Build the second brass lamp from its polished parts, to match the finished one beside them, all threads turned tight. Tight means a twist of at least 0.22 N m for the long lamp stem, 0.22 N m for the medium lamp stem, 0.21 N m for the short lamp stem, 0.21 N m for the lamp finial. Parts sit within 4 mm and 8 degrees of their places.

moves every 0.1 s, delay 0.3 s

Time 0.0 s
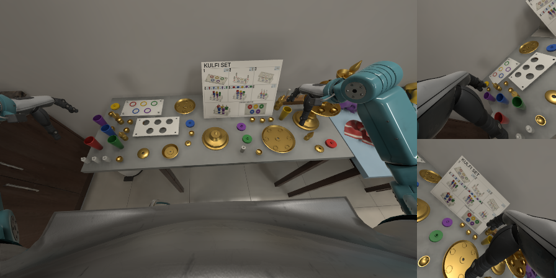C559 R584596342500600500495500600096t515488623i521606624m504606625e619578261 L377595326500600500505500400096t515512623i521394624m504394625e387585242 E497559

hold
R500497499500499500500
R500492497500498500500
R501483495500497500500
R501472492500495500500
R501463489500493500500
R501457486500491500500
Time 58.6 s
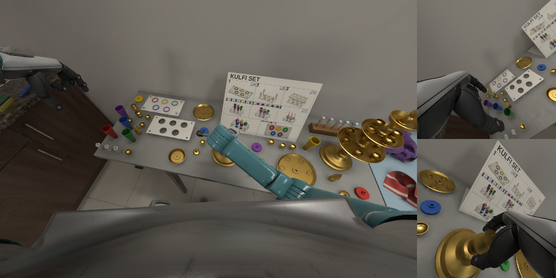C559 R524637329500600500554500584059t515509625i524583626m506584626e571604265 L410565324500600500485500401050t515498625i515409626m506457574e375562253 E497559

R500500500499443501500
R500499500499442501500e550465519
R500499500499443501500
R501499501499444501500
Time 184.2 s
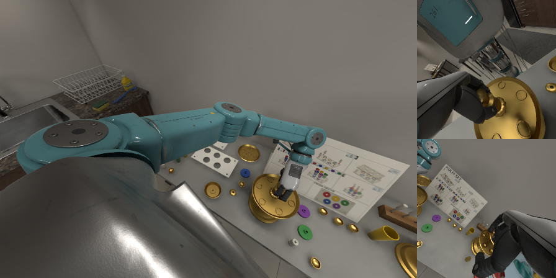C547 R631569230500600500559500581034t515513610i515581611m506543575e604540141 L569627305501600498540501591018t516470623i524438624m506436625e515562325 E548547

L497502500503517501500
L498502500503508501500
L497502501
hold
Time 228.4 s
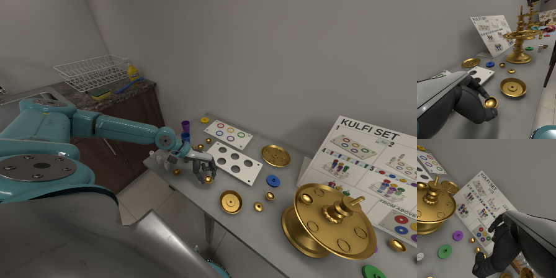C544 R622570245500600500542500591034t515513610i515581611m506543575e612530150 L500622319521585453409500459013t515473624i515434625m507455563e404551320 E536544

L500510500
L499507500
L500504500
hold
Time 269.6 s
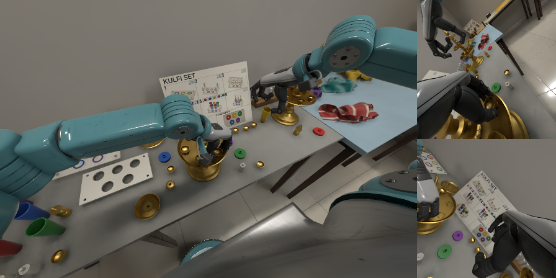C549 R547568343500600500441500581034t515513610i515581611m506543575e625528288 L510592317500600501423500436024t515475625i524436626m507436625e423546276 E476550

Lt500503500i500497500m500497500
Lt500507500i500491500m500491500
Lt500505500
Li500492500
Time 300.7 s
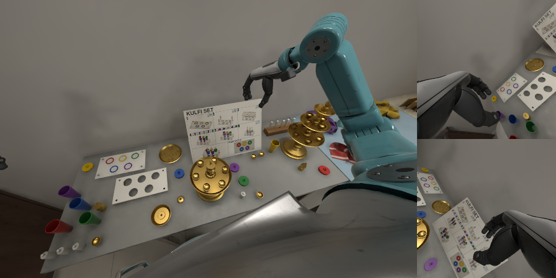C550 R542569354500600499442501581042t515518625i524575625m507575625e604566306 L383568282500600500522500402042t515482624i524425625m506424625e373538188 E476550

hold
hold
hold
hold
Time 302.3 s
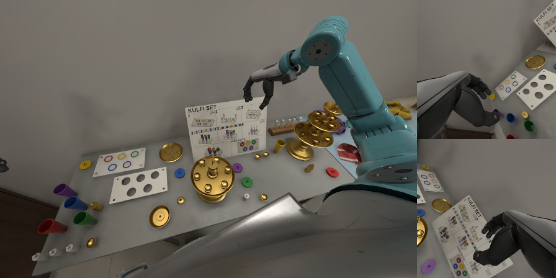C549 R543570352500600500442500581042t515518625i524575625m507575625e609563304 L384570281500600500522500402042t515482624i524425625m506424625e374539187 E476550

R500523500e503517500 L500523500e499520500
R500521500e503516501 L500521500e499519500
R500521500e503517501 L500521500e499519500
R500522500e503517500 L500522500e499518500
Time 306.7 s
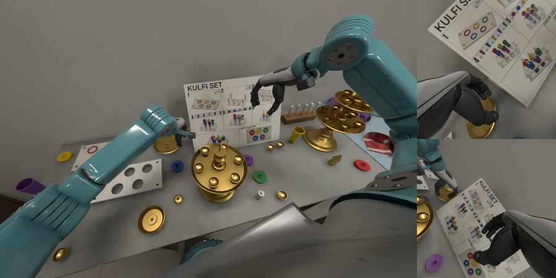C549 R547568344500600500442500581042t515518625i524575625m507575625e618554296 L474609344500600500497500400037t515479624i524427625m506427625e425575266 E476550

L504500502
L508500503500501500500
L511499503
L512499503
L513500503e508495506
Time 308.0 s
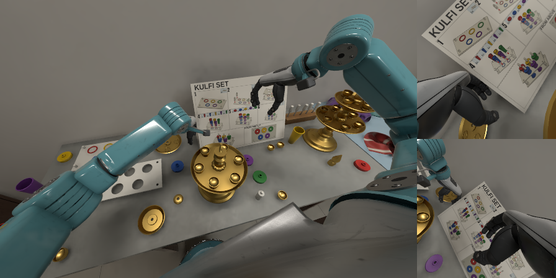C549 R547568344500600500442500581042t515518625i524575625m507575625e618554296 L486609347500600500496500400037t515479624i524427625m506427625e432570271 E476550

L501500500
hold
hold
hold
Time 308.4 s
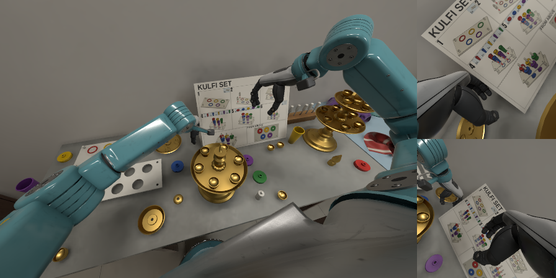C549 R547568344500600500442500581042t515518625i524575625m507575625e618554296 L488609347500600500496500400037t515479624i524428626m506427625e433568273 E476550

L497500499
L493500499i500500499e490495500
L487500497e484492500
L484499496e482495497
L486500497e486499496
L491500498
L496500499
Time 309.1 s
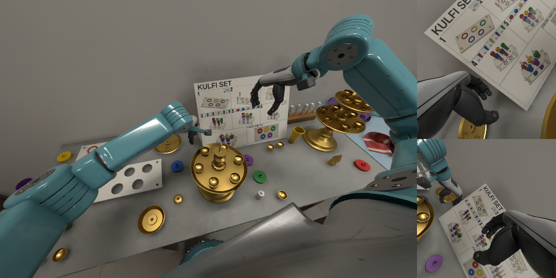C550 R547568344500600500442500581042t515518625i524575625m507575625e618554296 L484609346500600500496500400036t515479624i524428625m506427625e428566272 E476550

hold
hold
L495501502
L489502504
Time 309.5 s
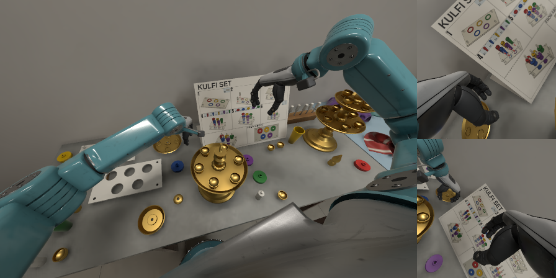C549 R547568344500600500442500581042t515518625i524575625m507575625e618554296 L480609346500600500496500400036t515479624i524428625m506427625e425566271 E476550

L479505508
L471507511500500499500
L463510514
L460512515
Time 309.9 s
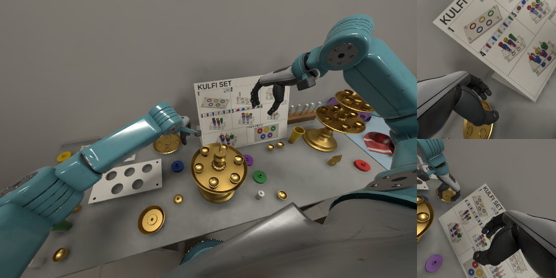C549 R547568344500600500442500581042t515518625i524575625m507575625e618554296 L476610348500600500496500400036t515479624i524428625m506427625e423566270 E476550

L462514514
L467513512
L477509508
L486506505500499500500
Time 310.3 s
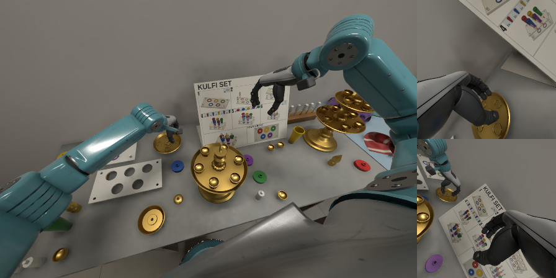C549 R547568344500600500442500581042t515518625i524575625m507575625e618554296 L460615354501600500496500400036t515479624i524428625m506427625e418567268 E476550

L493503502
hold
L500500500
hold
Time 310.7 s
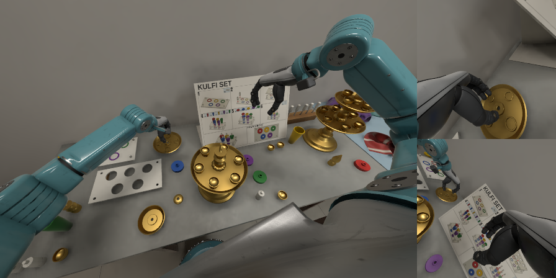C549 R547568344500600500442500581042t515518625i524575625m507575625e618554296 L453618356501600500497500400036t515479624i524428625m506427625e417567267 E476550

hold
L500505500500500501500
L501510500
L501516500
L500518501
L500516501e503503500
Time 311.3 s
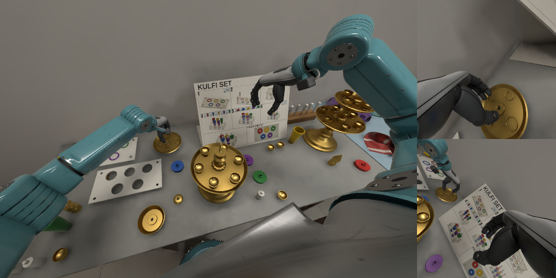C549 R547568344500600500442500581042t515518625i524575625m507575625e618554296 L453620356500600500497500400036t515479624i524428625m506427625e418568267 E476550

L500511500e502501500
L500505500
Lm500499501
L501503499500500500500
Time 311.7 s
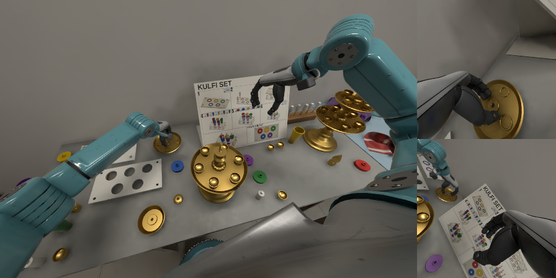C549 R547568344500600500442500581042t515518625i524575625m507575625e618554296 L453626356500600500497500400036t515479624i524428625m506428625e419569267 E476550

Lm500498501
L500502499t500501500
Lt500498500i500502500m500501501
Lt500496500i500504500m500503501
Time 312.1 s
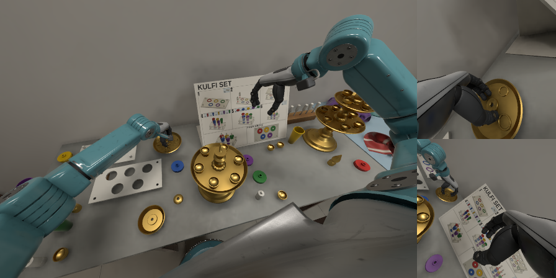C549 R547568344500600500442500581042t515518625i524575625m507575625e618554296 L453627357500600500497500400035t515478624i524428625m506429624e419570267 E476550

hold
Lt500496500i500504500m500504500
Lt500496500i500504500m500505500
Lt500496500i500504500m500505500
Lt500495500i500504500m500505500
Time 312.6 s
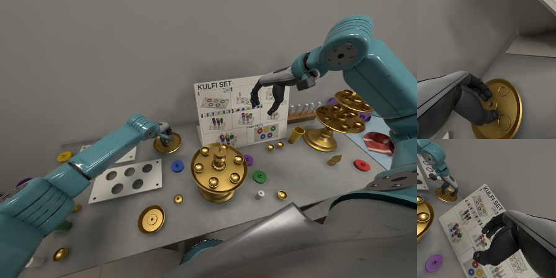C549 R547568344500600500442500581042t515518625i524575625m507575625e618554296 L453627356500600500497500400030t515476624i524431625m506431625e419570267 E476550

Lt500495500i500504500m501500500
Lt500499500i500499500m500501500
Lt501496499i500501500m500503499
Lt501493498i499502499m500505498
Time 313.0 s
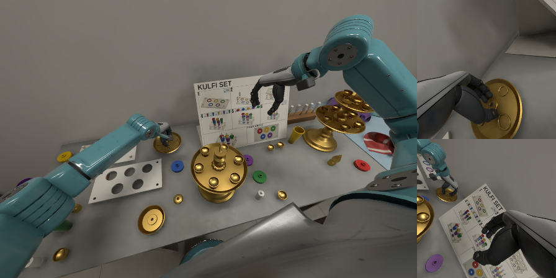C549 R547568344500600500442500581042t515518625i524575625m507575625e618554296 L453627356500600500497500400023t515473625i524436625m507436626e419570267 E476550

Lm500504498
L501502499i499503499m500505498
L502502493500498500500
L503502487500496500500
L503502483500496500500
L503502484500496500500
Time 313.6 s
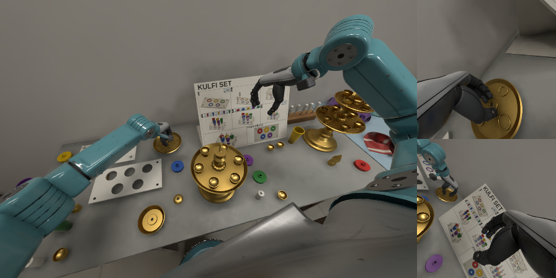C549 R547568344500600500442500581042t515518625i524575625m507575625e618554296 L453627356500600500497500400021t515472624i523436625m506436625e419570266 E476550

L502502489
L500502495499499500500
hold
hold
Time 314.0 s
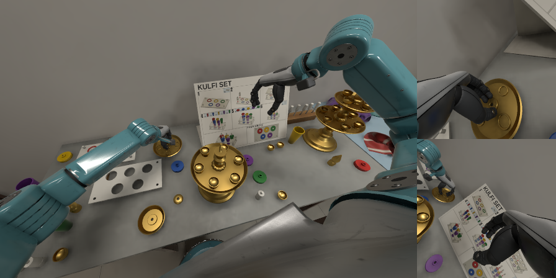C549 R547568344500600500442500581042t515518625i524575625m507575625e618554296 L454627350500600501503501400021t515472624i523436625m507436625e415573263 E476550

Lt500497500i500501500m500503499
Lt499500500i500501500m500501500
Lt500501500i500499500m500499500
Lt500502500i500498500m500498500
Lt500503500i500497500m500497500
Lt500503500i500497500m500497500
Lt500509500i500492500m500490500
Lt500511500m500489500
Lt500511500i500494500m500490499
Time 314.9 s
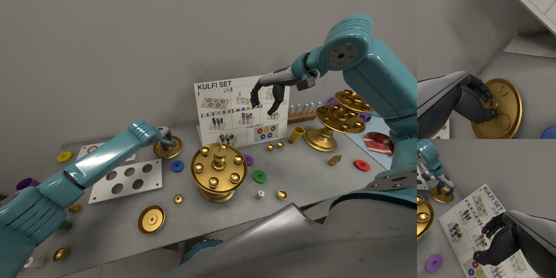C549 R547568344500600500442500581042t515518625i524575625m507575625e618554296 L454627350500600500503500400025t515473624i524433625m507433625e415573263 E476550

Lt500510500i500496500m500492500
L500500500t501509501i500499500m500493501
L501496499t501509501i500501500
L501491499t501502501i500500501m500496501
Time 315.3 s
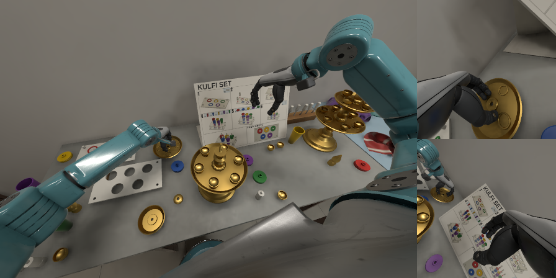C549 R547568344500600500442500581042t515518625i524575625m507575625e618554296 L454627350500600500503501400038t515479623i524425625m506426624e415573263 E476550

L501483499t501495500i500501500m500502500
L500481500t501488499i500503500m500506500
L499486500t500498500i500501499m500501500
L499492500t500501501m500499501
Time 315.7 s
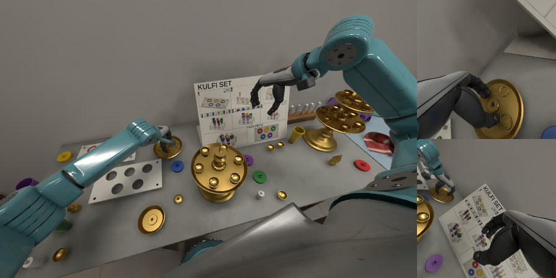C549 R547568344500600500442500581042t515518625i524575625m507575625e618554296 L454624349500600500503500400046t515484624i524425626m507421625e414571264 E476550

L500496500t499504500i500499500m500501500
Lt500502500m500502500
hold
hold
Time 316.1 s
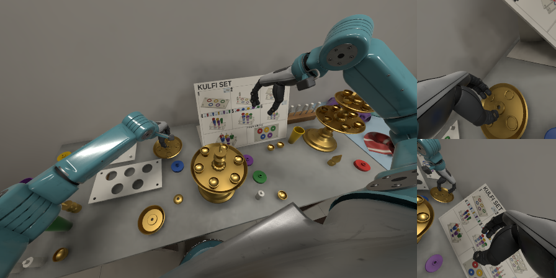C549 R547568344500600500442500581042t515518625i524575625m507575625e618554296 L454619349500600500503500400039t515479624i524426625m507423625e414569264 E476550

R493500499500501500500t500506500i499495500m500494500 L499500500499496500500t500495500i500505500m500505500
R486500497499503499500t500512500i499489500m500488500 L498500499497491500500t500489500i500510500m500510500
R477500495498505499500t500512500i500488500m500489500e481506523 L496500499496486499500t500492500i500508500
R470500494497506499500t500504499i500499500m500498499e466519533 L495500499495482499500t500497500i500501500m500501500
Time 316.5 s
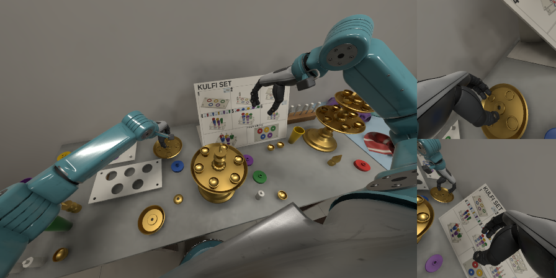C549 R545568344500600499443501582036t515521625i524573625m507572626e618553297 L454618349500600499507499400034t515478624i524429625m507428625e414569264 E476550

R462500493497506499500t500501500i500499500m500498500e457516538 L493500498493478499500i500502500m500502500
R454500492496508498500t500501500i500499500e451504540 L492499497492473497500t500497500i500504500m500504500e514493510
R448499490496509497500t500505499i500495499m499496499e446492540 L490498497492469496500t500499500i500502500m500502500
R446499489496510497500t500501500i500499500m500498500e445484536 L490498497492468495500t500496499i500501499m500501499
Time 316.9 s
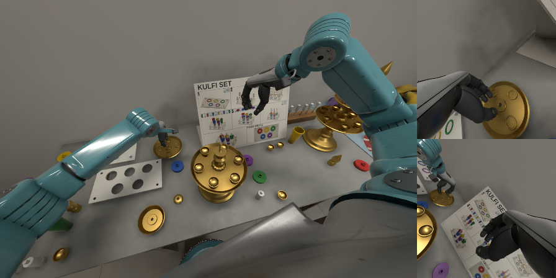C549 R533568341502600495449505586023t515528624i524567625m507565625e606557309 L452618348502600492531491405024t515472624i524433625m507433625e418569267 E476550

R446501490495511498500t500501500m500499500e446480529 L490500495492467494500t499500500i500501500m500501500
R446504492494513499500t500504499i500499500m500498500e446478523 L490500495493467493500t499500500i500501500m500501500
R447509494494517499500t500501500i500501500m500499500e447477517 L489499495494468492500t500497500i500502500m500502500e508491507
R449517498493522499500i500498500m500501500e449479511 L489499495495468491500t501492498i499504499m500504499e502488506
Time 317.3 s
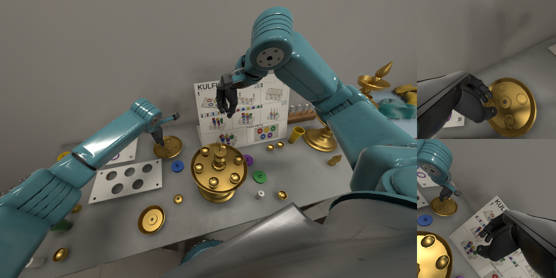C550 R511568337505599488463513592017t515531624i524564625m507562625e582552325 L448618346517597484570477432018t515469624i524437625m507436625e425566271 E476550

R453523504492527499500i500499500e453482506 L489498495496468491500t501491498i499504499m500504499e498489504
R460530508492531500500m500501500e459486502 L490500494497468491500t500502501i500499501m500499501e496496500
R467534512492533502500e467490500 L490499494498467491500e494502496
R474536514492533503500e473494498 L490500493500467490500e489507494
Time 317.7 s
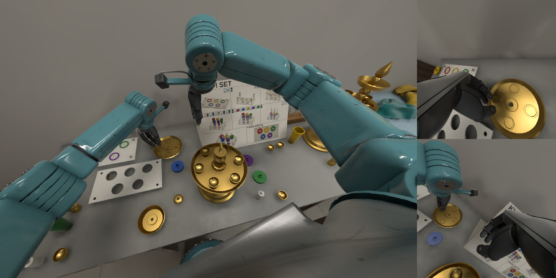C549 R489575336502597476494524597016t515532624i524563625m507562625e559542330 L444617345536593489589462474008t516463623i523440624m507440624e426562273 E476550

R478537516493533504500e475504497 L490500493501468490500
R479537516493534505500e476516495 L491500493502471491500
R480538515493533505500e477522494 L493500494502475493500
R481538515494532506500e479523493 L495500495501482495500
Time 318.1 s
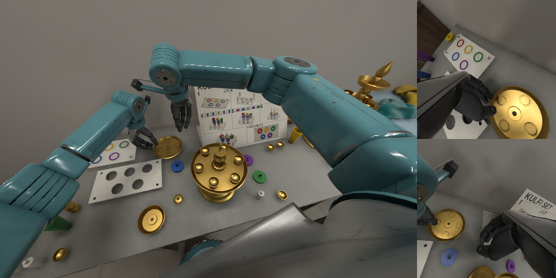C549 R474591342483593468544536582016t515532624i524562625m507562625e546540330 L440617342550585513582448522015t515468624i523438626m507438625e422565270 E476550

R485535516495529506500e484521493 L497500498501490497500
R492527516496523506500 L499500499501496499500
R500522516497515506500
R507520519497508507500
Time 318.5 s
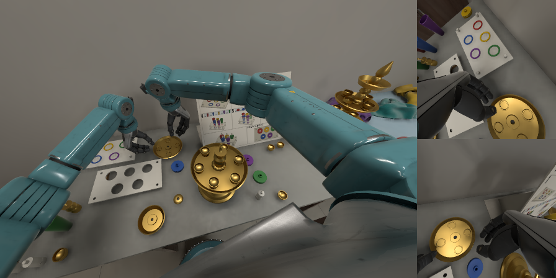C549 R467606349462588472572547551016t515532624i524562625m507562625e536549327 L438616341551581527572442538016t515468624i523438626m507438626e418568267 E476550

R512519520497504507500
R511517516498502505500
R506511510499501503500
R503505505
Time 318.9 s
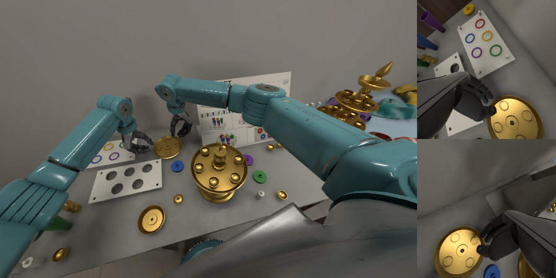C549 R469613356452583473573555540016t515532624i524562625m507562625e539554326 L438616341551582527572442539016t515468624i523438626m507438626e417569267 E476550

hold
hold
hold
hold
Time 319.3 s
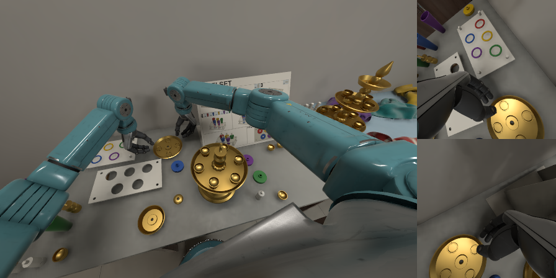C549 R470616358449582473572558539016t515532624i524562625m507562625e540556326 L438616341551582527572442539016t515468624i523438626m507438626e417569267 E476550

hold
Le494490501
Le489483502
L499499500e489481503
L500500500e490481503
Le491480503
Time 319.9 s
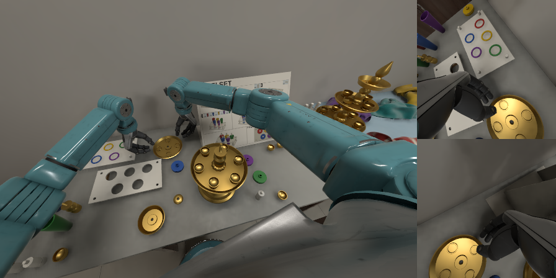C549 R470617359449582473572558539016t515532624i524562625m507562625e540556326 L438617341551582527572442538016t515468624i523438626m507438626e415565267 E476550

Le493480503
Le495480503
Le496479504
Le498483503
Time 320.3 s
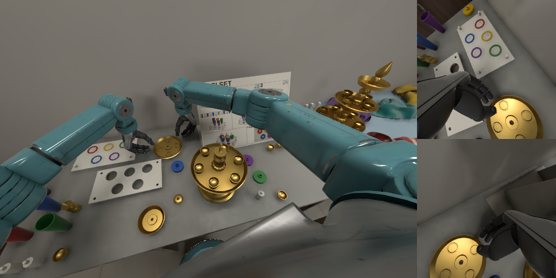C549 R470617359449582473572558539016t515532624i524562625m507562625e540556326 L438617341551582528572442538016t515468624i523438626m507438626e412557268 E476550

hold
hold
hold
hold
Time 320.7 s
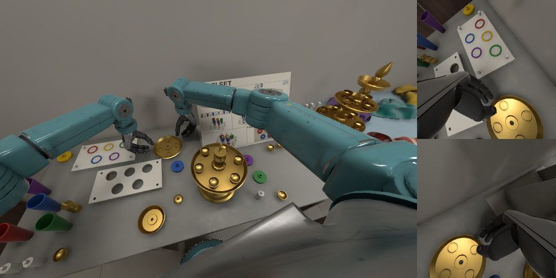C549 R470617359449582473572558539016t515532624i524562625m507562625e540556326 L438617341551582528572442539016t515468624i523438626m507438626e410551269 E476550

hold
Re501495502
Re501488504
R500500500e500484504
Re499483503
Re498483502
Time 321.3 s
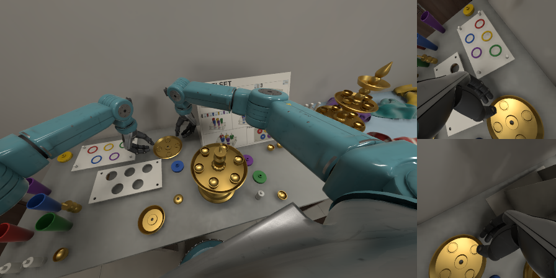C549 R470617358449582473572558539016t515532624i524562625m507562625e540554327 L438616341551582527572442538016t515468624i523438626m507438626e410551269 E476550

Re499486501
hold
hold
hold
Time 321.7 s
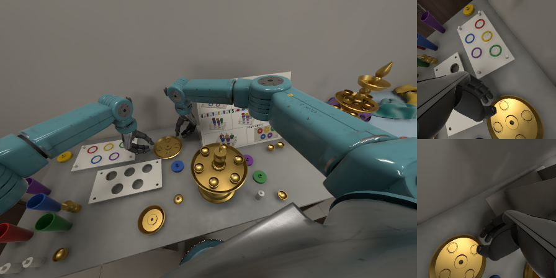C549 R470617358449582473572558539016t515532624i524562625m507562625e539547328 L438616341551582527572442538016t515468624i523438626m507438626e410551269 E476550

R500504500 L500505500
R499510499499500500500 L501510500
R499516499 L501517500
R499519499 L501520500
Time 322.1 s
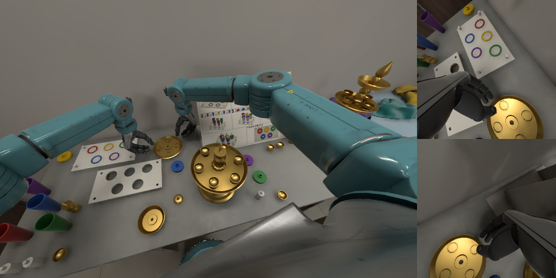C549 R470617358449582473572558539016t515532624i524562625m507562625e539547328 L438617341551582527572442538016t515468624i523438626m507438626e411551269 E476550

R500517500 L500517500500499499500
R500513499 L501512500
R497507499 L503507502500500500500
R494503497 L506503503
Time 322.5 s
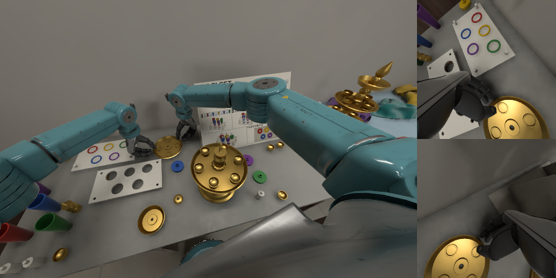C549 R470624358449581472572558539016t515532624i524562625m507562625e537551326 L439625341551581527571442539016t515468624i523438626m507438626e413555269 E476550

R492502496 L508503504
R492502495m500502501 L508503504
R491502495m500502501 L510502505i501499500
R490503494i500499500 L511503505m500499500
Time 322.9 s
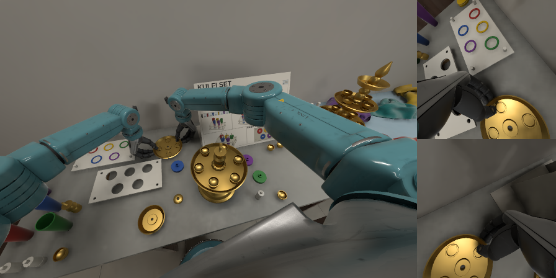C549 R468626358449582472572558539015t515532624i524563625m506561625e535552326 L440626342551582527572442539015t515468624i523438626m506439625e415556271 E476550

R490503494i500498500m500500501 L511504505
Ri500497500 Li500502499m500502500
Ri499495500m500497500 Li500503499m500504500
Li500504499
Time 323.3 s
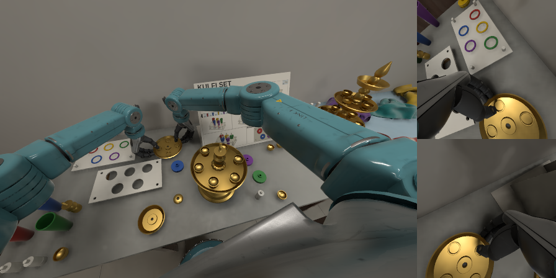C549 R467625357450583473573556539019t515532624i524566626m507565626e534552326 L441625343550583527572444540019t515468624i524435626m507434625e417556272 E476550

Rt500502500i500497499m500498499 Lt500497500i499502500m500501500
Rt500504500i500498499 Lt500495500i499501500
Rt500504500 Lt500495500
Rt500504500i500499500 Lt500495500m500501500
Rt500504500m500499500 Lt500496500m500501500
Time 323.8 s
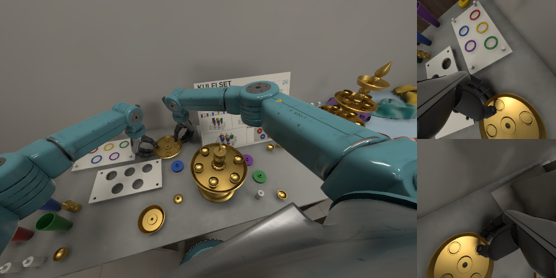C549 R467625357450583474573556539017t515533624i524566626m507565626e534552326 L441625343549583527572444540017t515466625i524435626m506434626e417556272 E476550

Rt500504500 L508505503t500496500
Rt500504500 Lt500496500m500501500
Rt500504500 Lt500498500
Rt500504500 Lt500496498i500505499m500503499
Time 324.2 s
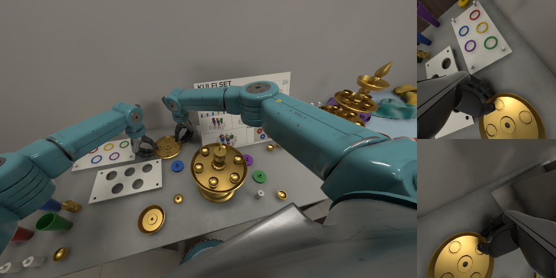C549 R467625357450583473573556539013t515538624i524566626m507566626e534552326 L441625343549583527572444540012t515461625i524434626m506433626e417556272 E476550

Rt500502499i499497500m500496499 Lt501490496i499508498m500506498
Rt501508496i499493498m499493497 Lt502485493i499511497m500509497
Rt502514493i499490497m499490496 Lt501487494m500509497
Rt501513494i499489497m499490496
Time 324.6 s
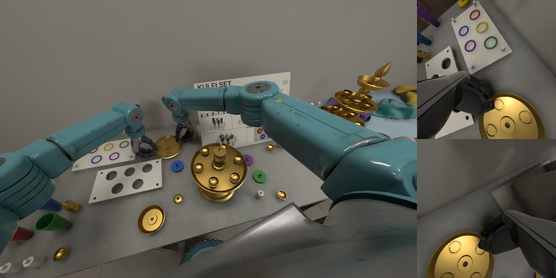C549 R467625357450583474573556539008t516543624i524566626m507566626e534552326 L441625343549583527572444540003t516453622i524435625m506435624e417556272 E476550

Lt500496498
Rt500504498
hold
R492502494 L509502503
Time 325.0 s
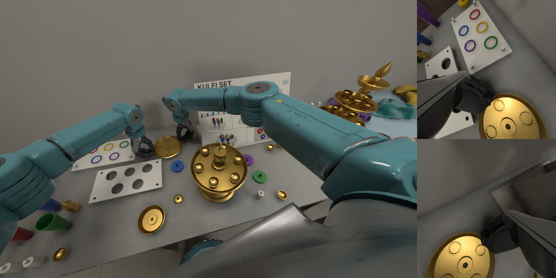C549 R467625357450583473573556539000t517553619i524564625m506563624e534552326 L441626343549583527572444540000t517445618i524437625m506436624e417556272 E476550

R492498494 L509498503
R493493494t500502499 L509493504
R493485494498499503500i498490497m500491497e502489503 L509485503
R493477495 L509477502502501497500i498509497e495487501
R492469495499499503500 L508469503e494483500
R492463495498500504500 L508463503502501497500e493482500
